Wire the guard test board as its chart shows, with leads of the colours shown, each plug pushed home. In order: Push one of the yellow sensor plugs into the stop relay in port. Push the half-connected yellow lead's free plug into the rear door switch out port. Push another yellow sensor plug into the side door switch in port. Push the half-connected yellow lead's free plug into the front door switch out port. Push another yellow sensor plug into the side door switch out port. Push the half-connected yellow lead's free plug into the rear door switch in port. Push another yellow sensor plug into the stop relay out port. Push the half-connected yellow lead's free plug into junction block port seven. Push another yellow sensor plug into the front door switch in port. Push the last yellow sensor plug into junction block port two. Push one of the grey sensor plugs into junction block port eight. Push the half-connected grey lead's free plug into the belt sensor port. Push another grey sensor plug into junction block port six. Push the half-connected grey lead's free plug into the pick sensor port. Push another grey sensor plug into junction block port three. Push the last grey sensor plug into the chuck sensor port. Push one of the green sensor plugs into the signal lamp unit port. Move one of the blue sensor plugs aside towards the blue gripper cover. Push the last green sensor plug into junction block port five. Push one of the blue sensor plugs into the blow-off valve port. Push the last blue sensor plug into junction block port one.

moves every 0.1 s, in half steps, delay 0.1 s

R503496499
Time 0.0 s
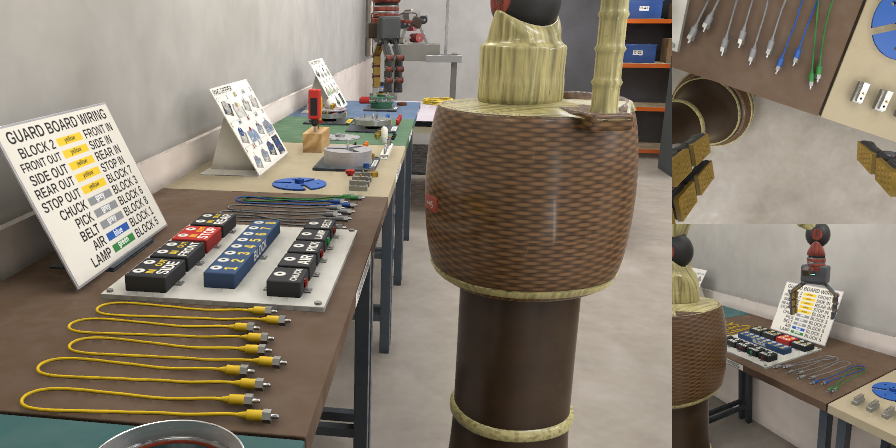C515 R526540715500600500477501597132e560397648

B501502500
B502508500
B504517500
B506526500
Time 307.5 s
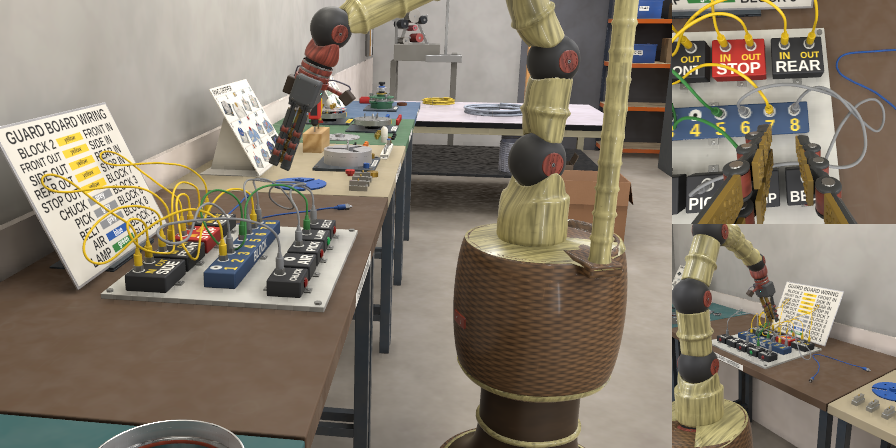C515 R469567629468594510515495599023e587470654

R516520607492492461500
R515522606492490461500
R517522605492488461500
R517522603491486463500
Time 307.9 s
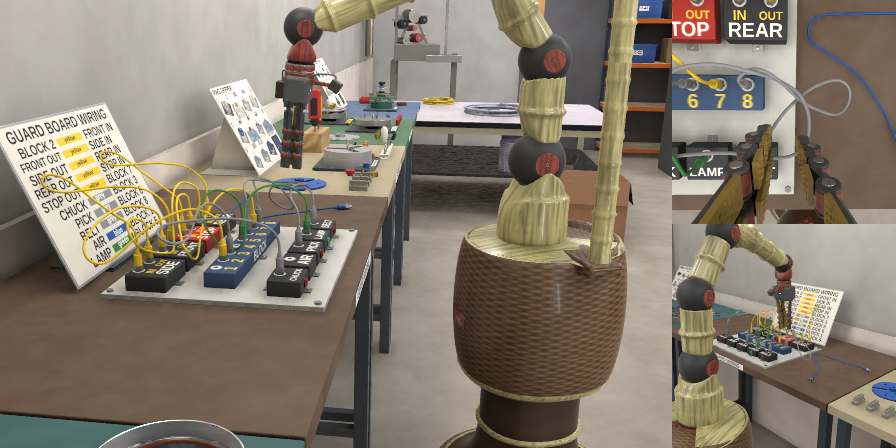C515 R472572650495600503508498600023e578471658

R517522603491484463500
R518524601490482465500
R517524598490482465500
R516524596490480465500
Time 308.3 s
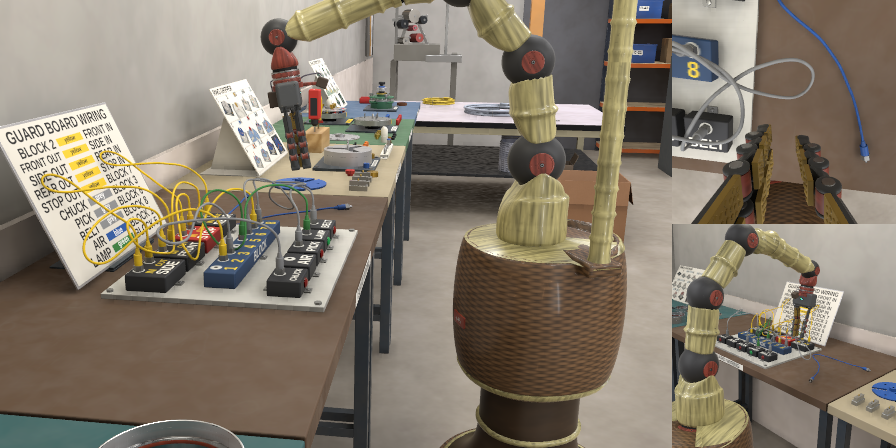C515 R476577670520598495496506600023e564476665

R515524593490478465500
R516526591491478466500
R517524589491478466500
R518532583491478466500
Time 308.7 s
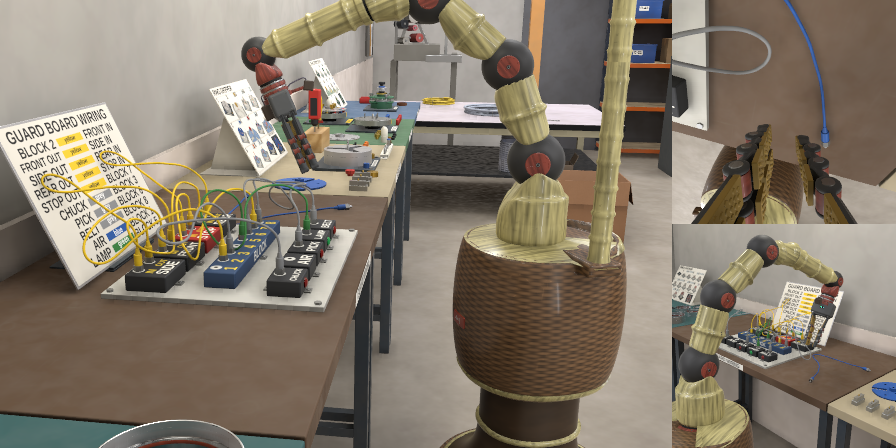C515 R478582689544590492484516597023e549485674

R518546576491478467500
R516560554493482471500
R513566526497486480500
R510552503499492490500
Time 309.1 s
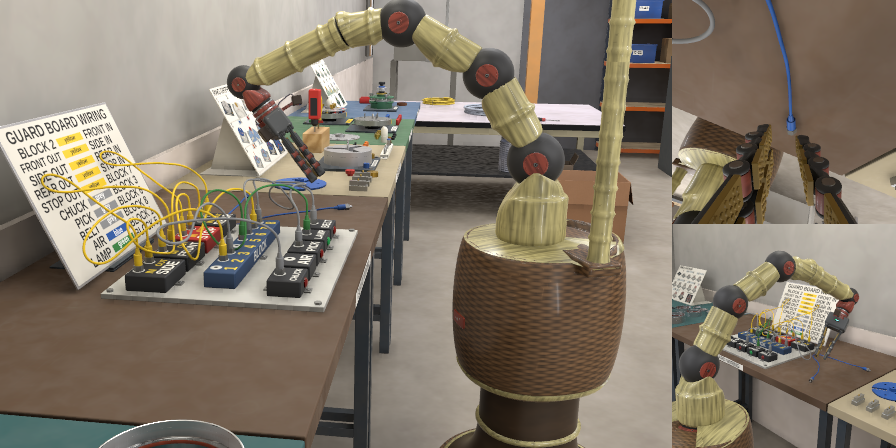C515 R481592702563578493476527593023e535498682

R507524495
hold
hold
hold
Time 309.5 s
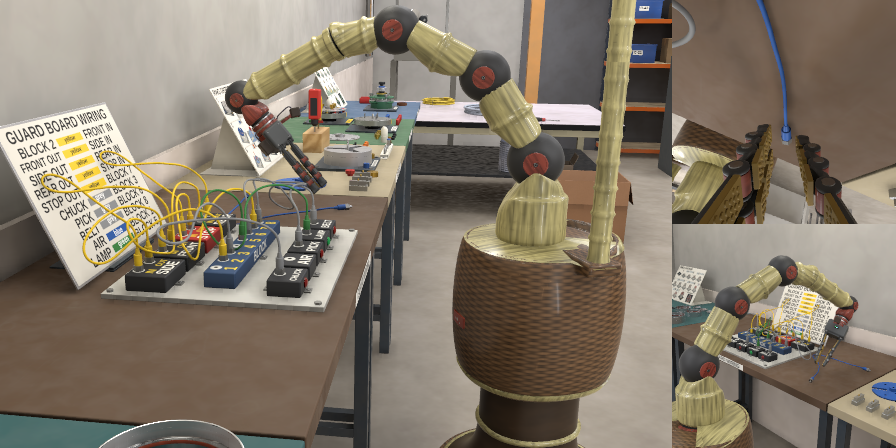C515 R482597702565576495475528592023e531502683

hold
hold
R503498495
hold
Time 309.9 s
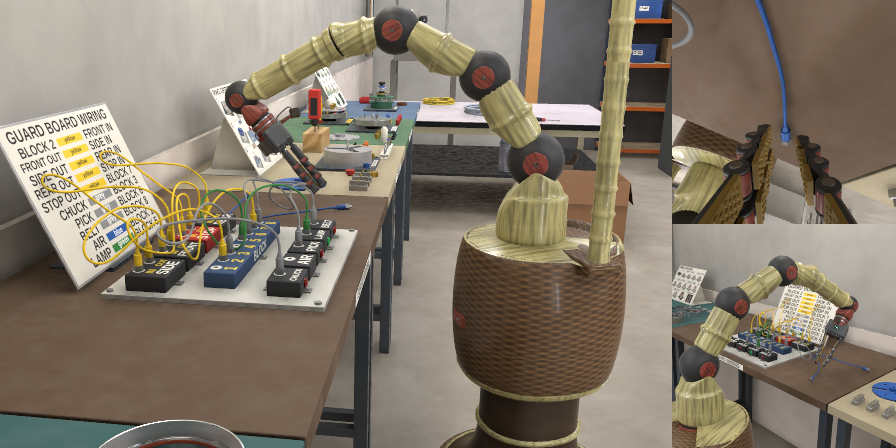C515 R482597702565576495475528593023e531502683

hold
hold
R513498501
R528502504
R543506510
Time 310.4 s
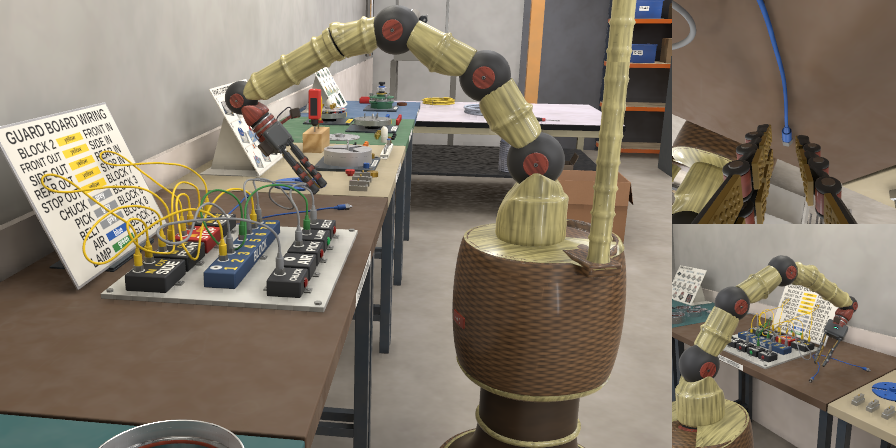C515 R482598702565576495474528593023e532501682

R551510512503502499500
R553516511
R548522508
R533524502
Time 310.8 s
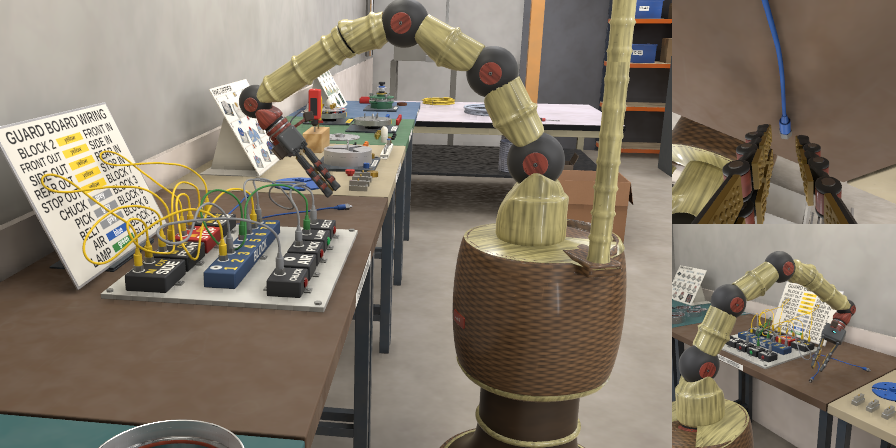C515 R492600704565576495475527593023e537498683

R518524496
R508520493
R504516493
R503512495
